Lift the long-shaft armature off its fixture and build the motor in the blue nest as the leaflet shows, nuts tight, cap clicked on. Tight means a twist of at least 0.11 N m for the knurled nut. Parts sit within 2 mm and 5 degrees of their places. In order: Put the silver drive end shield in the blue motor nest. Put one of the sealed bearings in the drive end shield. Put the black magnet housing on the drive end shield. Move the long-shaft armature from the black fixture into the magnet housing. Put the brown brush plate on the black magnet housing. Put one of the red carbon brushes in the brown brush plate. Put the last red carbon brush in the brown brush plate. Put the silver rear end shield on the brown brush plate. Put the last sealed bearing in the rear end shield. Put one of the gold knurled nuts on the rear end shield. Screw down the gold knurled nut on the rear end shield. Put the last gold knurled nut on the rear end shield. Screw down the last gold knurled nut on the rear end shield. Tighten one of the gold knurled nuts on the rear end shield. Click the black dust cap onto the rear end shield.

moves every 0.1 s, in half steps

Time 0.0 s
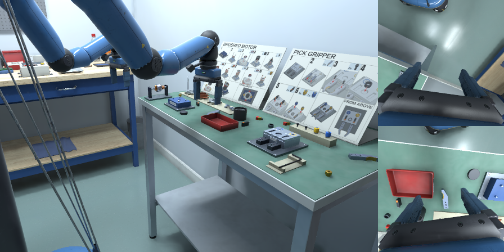C521 R519579524500600500425500567094e469532463 L416579596500600500425500567094e376540530

hold
R500494500 L500494500
R500480500e500482500 L500480500e500482500
R498464499e500464500 L500464500e500464500
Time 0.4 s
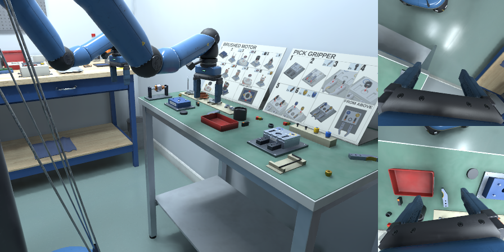C521 R519576524500600500425500567094e469531463 L416576597500600500425500567094e376538530

R498454499e500456500 L498454499e500456500
R499450497e500458500 L499450497e500458500
R501452498e500458500 L499452497e500460500
R500460500e500460500 L500460500e500460500
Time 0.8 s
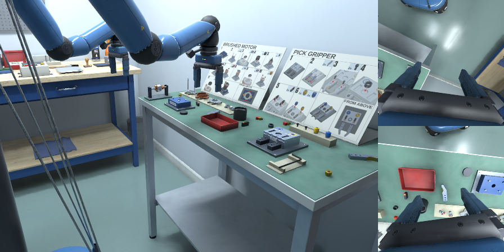C521 R519565524500600500425500567094e469521463 L416565596500600500425500567094e376529531

R500474500e498462499 L500474500e499462497
R500490500
hold
hold
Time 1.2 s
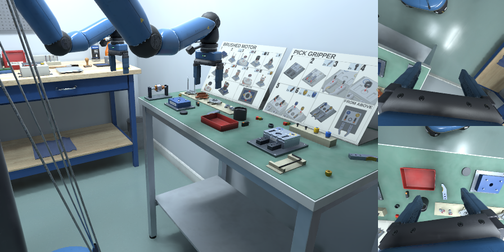C521 R519563524500600500425500567094e469516463 L416563596500600500425500567094e376524530

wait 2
L500498500
B502500499
B506501498
B511501497
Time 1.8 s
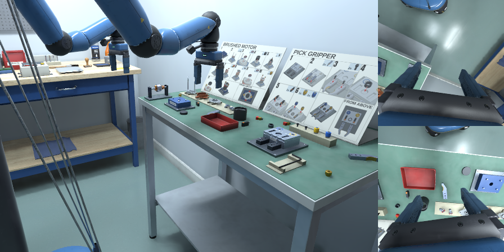C521 R520563524500600500426500567094e469516464 L417563597500600500426500567094e377524531

B515502496
B519502495
B522503493
B525503493
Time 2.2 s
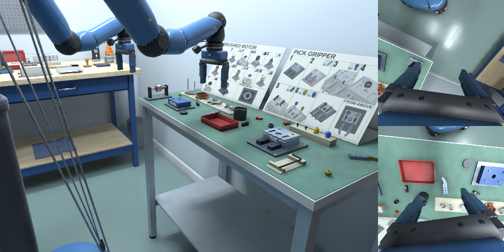C521 R525563528500600500426500568094e475516469 L423563602500600500426500568094e383524538

B527503492
B528503491
B530503491
B531503491
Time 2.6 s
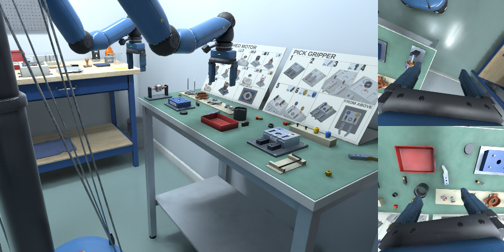C521 R536563535500600500429500570094e483516477 L436563612500600500429500570094e393524548

B532503491
B531504491
B530504491
B528503491
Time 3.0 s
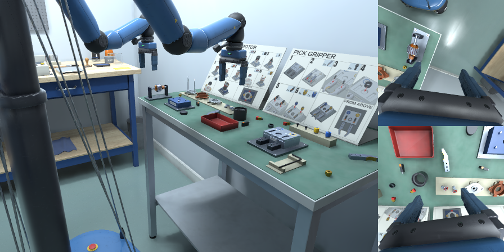C521 R547563543500600500431500572094e492516485 L449563622500600500431500572094e404524559

B526503492
B524503493
B521502494
B518502495
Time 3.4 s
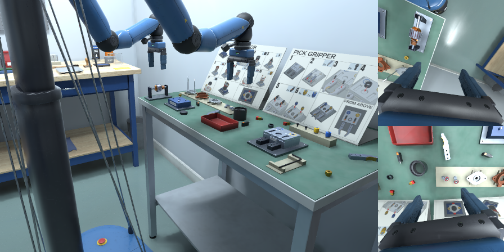C521 R555563547500600500432500573094e499516492 L460563629500600500432500573094e413524567

B514502496
B510501497
B506500498
hold
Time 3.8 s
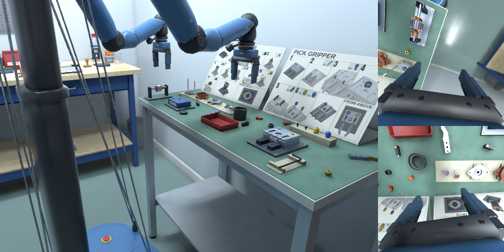C521 R559563550500600500433500574094e503516494 L465563633500600500433500574094e417524571

hold
hold
hold
hold
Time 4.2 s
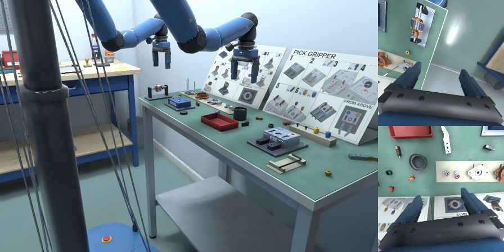C521 R559563549500600500433500574094e503516494 L464563632500600500433500574094e417524571

hold
R494504506500496500460 L507490498500508500484
R483514513500494500460 L515482494500520500500
R470542521500490500460 L529492489500538500500
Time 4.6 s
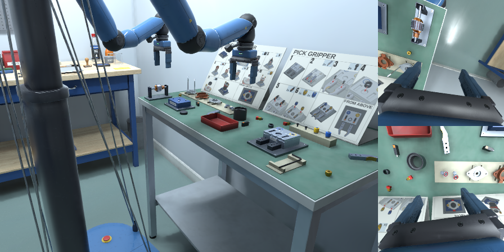C521 R558564551500600500431500572094e502517495 L466561632500600500439500579092e418523571

R461570529500486500500 L544506483500558500500
R459582533500484500500 L552510484500566500500
R461578533502486501460 L552512484500568500500
R470562526503490499500 L553514482500568500500
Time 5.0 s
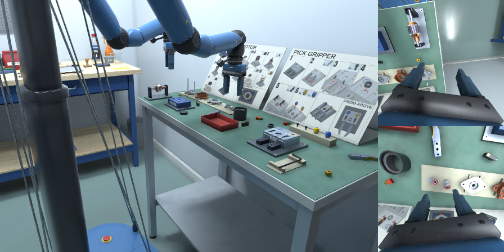C521 R549581558499600499424500564049e498517497 L477563628500600500482500598078e424521571

R480540516501492498500 L553514482500568500500
R489518507 L553512482501568498500
R497504501 L551510481501568498500
L551512481500568500500
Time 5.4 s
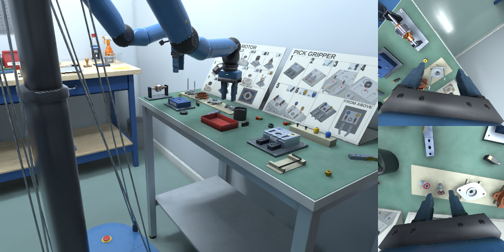C521 R546587560500600500421501562038e497517498 L488566624500600500535500594078e430518571

L553512482500566500500
L551512481500566500500
L548512484501562498500
L538508488501548498500
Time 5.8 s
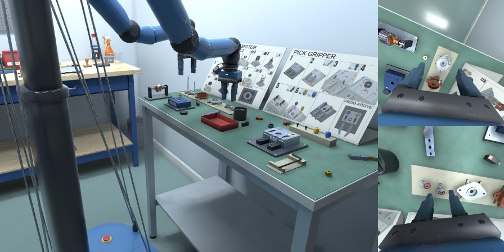C521 R546587560500600500421500562038e497517498 L500569620500600500576500565078e437514572

L524506491500532500500
L510502495500516500500
hold
hold
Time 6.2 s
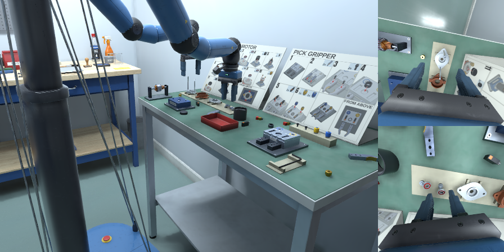C521 R546587560500600500421500562038e497517498 L503570619499600500585500553078e439512572

hold
L504516499
L508532501
L506538500
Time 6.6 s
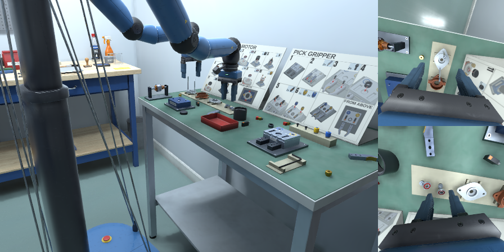C521 R546587560500600500421500562038e497517498 L504574619499600500585500553078e440511572

L503540499501500498500
L498542499
L498542499
L500540500
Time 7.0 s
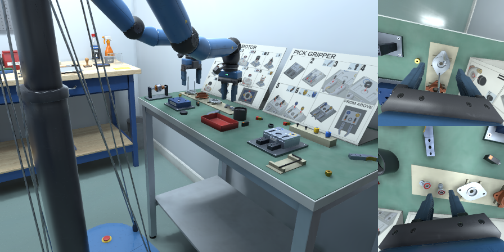C521 R546587560500600500421500562038e497517498 L504583619500600500585500553078e441510573

L500542500
L500540500
L500532500
L500518500
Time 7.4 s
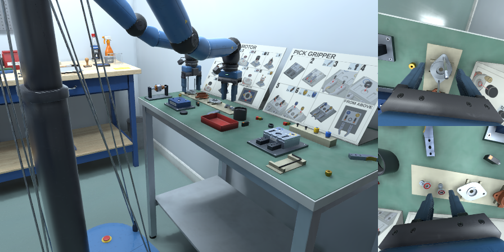C521 R546587560500600500421500562038e497517498 L504592619500600500585500553078e443507574

L500504500
hold
L499498497500500500467
hold
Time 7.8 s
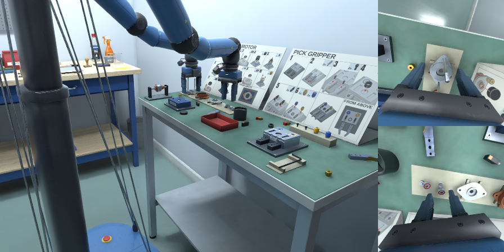C521 R546587560500600500421500562038e497517498 L504593619500600500585500553078e443507574

L500500500
hold
hold
hold
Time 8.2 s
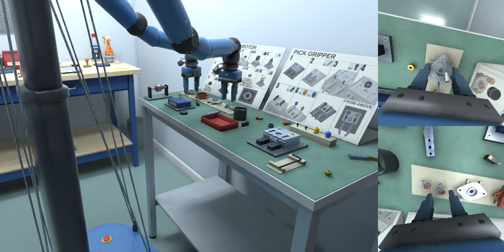C521 R546587560500600500421500562038e497517498 L504593619500600500585500553054e443507575

L500496500
L499478497
L498460489
L489458458
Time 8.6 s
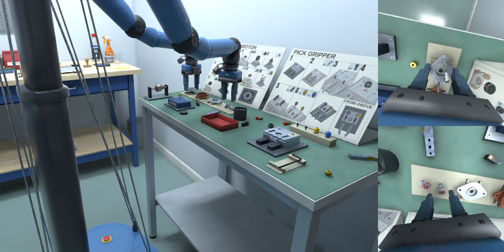C521 R546587560500600500421500562038e497517498 L504590619500600500585499553054e441510572

L482462428
L478478410
L476490403498500499500
L475496401
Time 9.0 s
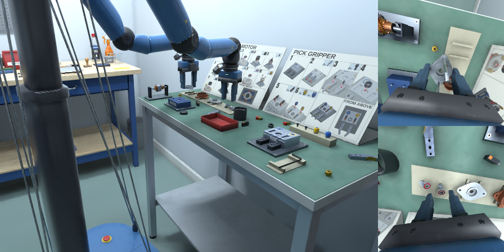C521 R546587560500600500421500562038e497517498 L500583600501600500585499553054e430523559

L476498403
L476498403497500501500
L476498403
L478498404498500499500
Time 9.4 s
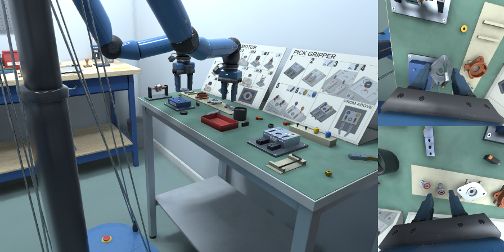C521 R546587560500600500421500562038e497517498 L495582582501600500585499553054e420529548

L478498410
L485506434
L490512461
L495510484
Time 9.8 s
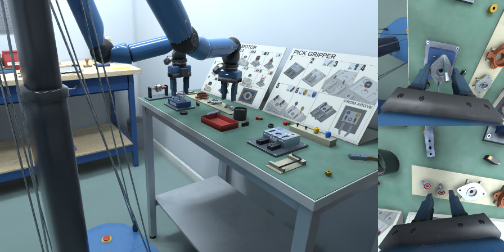C521 R546587560500600500421500562038e497517498 L490583564501600499585499553054e413532542

hold
hold
hold
L501504498
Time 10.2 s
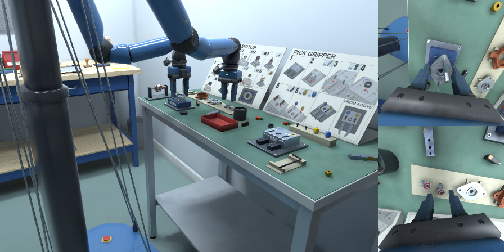C521 R546587560500600500421500562038e497517498 L490584564501600499585499553054e413532542

L501512498
L500512500
L498508499
L498506499
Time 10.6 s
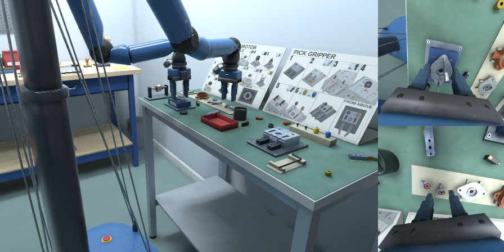C521 R546587560500600500421500562038e497517498 L490586564501600499585499553054e413532542

L500506500
L500508500
L500508500
hold
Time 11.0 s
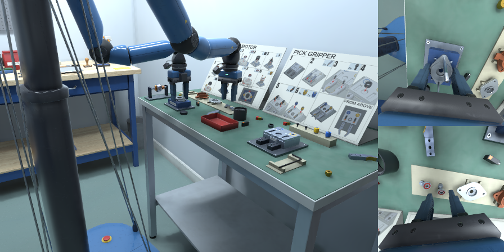C521 R546587560500600500421500562038e497517498 L490588564501600499585499553054e413532542

hold
R499512502500506500500
R501524504500512500500
R501528504500510500500
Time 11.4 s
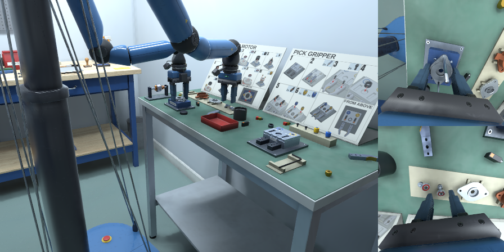C521 R546590560500600500424500565038e497516499 L490588564501600499585499553054e413532542

R501526503
R500516500502502501500
hold
R500500500500500500500
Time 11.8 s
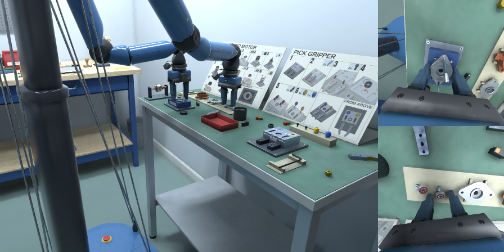C521 R546593561500600500426500567038e498516500 L490588564501600499585500553054e413532542

R500500500500500500477 L500500500500498500514
L500500500500498500513
hold
hold
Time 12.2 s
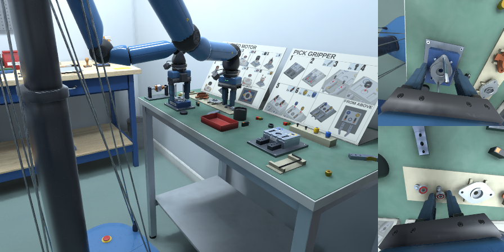C521 R546593561500600500426500567021e498515500 L491588564501600499584500554067e413532542

hold
hold
R498498499500500500494
R501498503
R506498506
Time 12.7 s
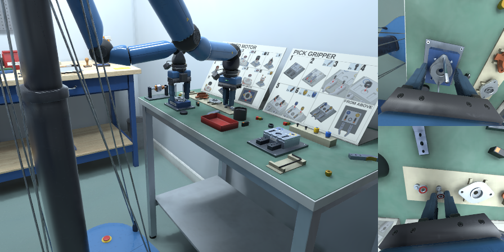C521 R546593561500600500426500567020e498515500 L490588564501600499584499554067e413532542

R508500507
R506500506500500500515
R503500503500500500514
R501500503
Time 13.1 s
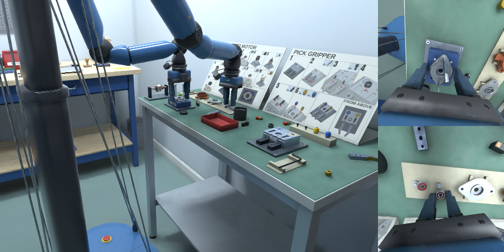C521 R548593562500600500426500567034e500513502 L491588564501600499584500554067e413532542

hold
R498496499500500500504 L500496500
R498476499 L500476500
R499458497500498500500 L500452500
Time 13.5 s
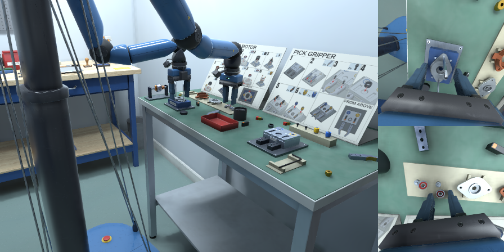C521 R548590563500600500426500567034e499514502 L491585564501600499584499554067e413532542

R496470494500490500500 L500426500
R492494491500486500500 L497408501
R496502494500490500500 L490404509503498492500
L480414523505494487500
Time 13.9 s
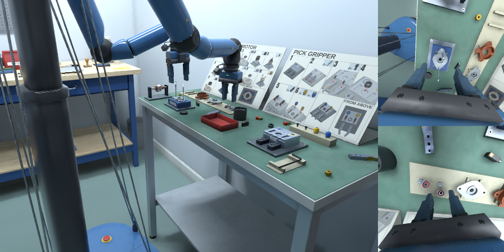C521 R547588561500600500421500561038e498516499 L490567565504600500584496554067e414532543

L459454547503480492500
L441496567500468500500
R497500501 L434520577498466506500
L434526577497466508500
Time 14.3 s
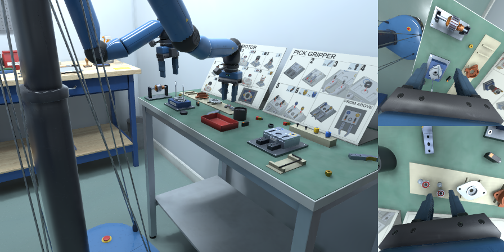C521 R547588561500600500421500561038e498516499 L476564580505600501569495572067e408533544

R500500500 L436528576497466509500
L436526576497466509500
L436526576498468506500
L438526570499470502500
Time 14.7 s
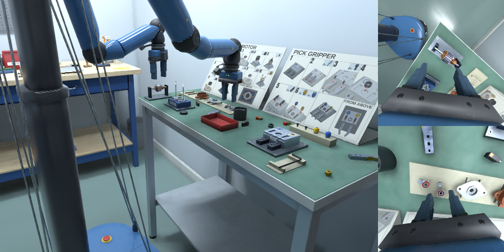C521 R547588561500600500421500561038e498516499 L462570597500600499549501587067e404534547

L452520555502476501500
L466512537502482501500
L483506518
L496502505
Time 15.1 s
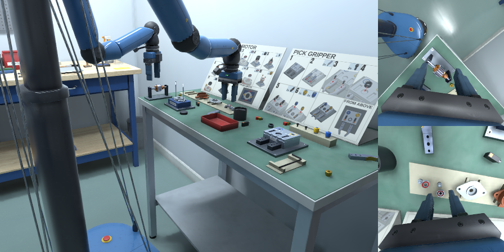C521 R547588561500600500421500561038e498516499 L456573604500600500539500592067e402534548

hold
hold
hold
hold
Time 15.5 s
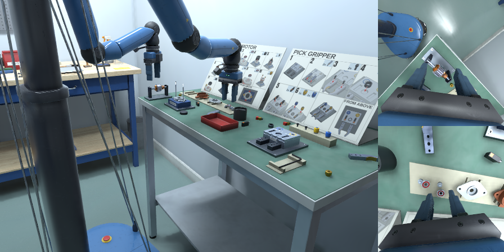C521 R547588561500600500421500561038e498516499 L456573604500600500539500592067e402534548

R502514501
R504528501
R502528501
R502522501500500500474
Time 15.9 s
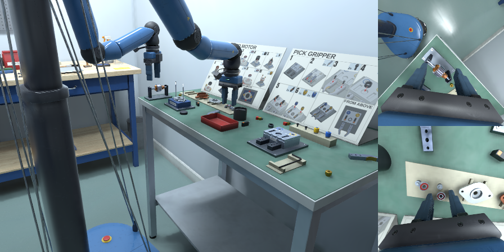C521 R547593561500600500421500561038e499514501 L456573604500600500539500592067e402534548

R500514500
hold
hold
hold
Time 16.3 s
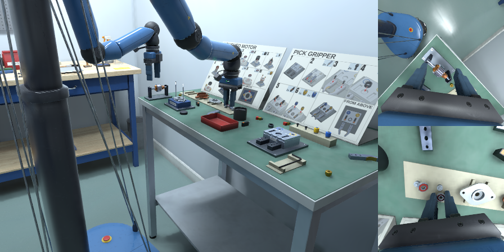C521 R547594562500600500421500561020e499514501 L456573604500600500539500592067e402534548

hold
R500496500
R500478500
R500456500500500500490
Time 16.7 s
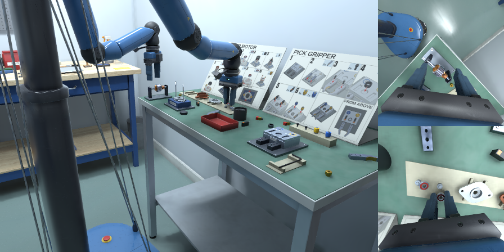C521 R547591562500600500421500561020e499515501 L456573604500600500539500592067e402534548

R492432499
R477418500500498500500
R444438502498484499500
R416466503498468499500
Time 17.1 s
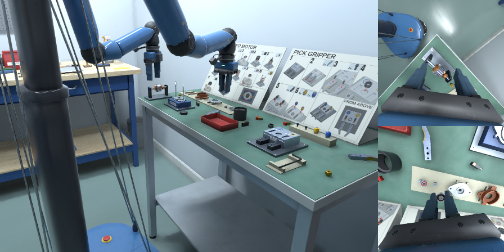C521 R539577562501600500416500554020e493519497 L456573604500600500539500592067e402534548

R404488503499462502500
R399500504499462502500
R398504503499464502500
R399502504500466500500
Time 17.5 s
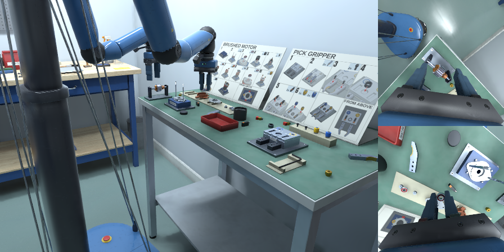C521 R517576563500600500404500528020e482525492 L456573604500600500539500592067e402534548

R399502504500466500500
R402504503499464502500
R406508502499464502500
R415516503499468502500
